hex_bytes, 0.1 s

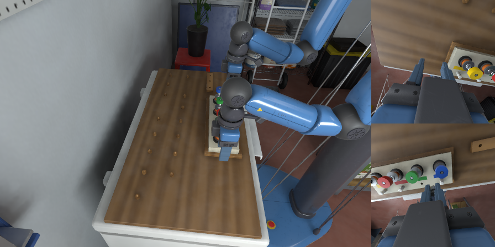R 191 505 755, -3 100 0, 9 0 100, 13. L 131 531 440, 0 100 0, 5 0 100, 44. Base. Camera 654, 2 69 73, 100 -2 0

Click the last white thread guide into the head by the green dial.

7BE7618F18017F2801FFF80080080080080080088B800800800
